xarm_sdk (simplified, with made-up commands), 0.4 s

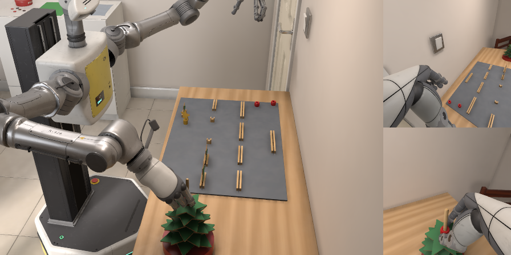R 585 -589 175, 34 36 -87, 73 -69 0, 7, tips 16 35 134, 17 67 135, 7 49 68, -11 46 61. L 639 330 350, -22 -37 -90, -86 52 0, 104, tips 9 10 133, 25 -112 135, 6 -113 135, -11 -113 131. Base. Camera 749 -1334 893, -16 82 -55, 98 19 -1
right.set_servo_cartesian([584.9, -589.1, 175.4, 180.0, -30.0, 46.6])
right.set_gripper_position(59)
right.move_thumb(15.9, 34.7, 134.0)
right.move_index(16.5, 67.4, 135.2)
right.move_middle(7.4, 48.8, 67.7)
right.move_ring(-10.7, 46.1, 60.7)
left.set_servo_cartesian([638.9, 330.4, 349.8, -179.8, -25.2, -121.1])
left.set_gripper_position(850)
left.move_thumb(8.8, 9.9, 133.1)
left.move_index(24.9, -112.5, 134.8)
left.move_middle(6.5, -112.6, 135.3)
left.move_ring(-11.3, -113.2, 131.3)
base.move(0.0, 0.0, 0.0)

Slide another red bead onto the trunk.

right.set_servo_cartesian([584.9, -589.0, 173.1, 180.0, -30.0, 46.6])
right.set_gripper_position(79)
right.move_thumb(15.9, 33.7, 134.0)
right.move_index(16.3, 69.4, 135.6)
right.move_ring(-10.7, 45.1, 60.7)
left.set_servo_cartesian([639.1, 330.3, 349.7, -179.8, -25.2, -121.1])
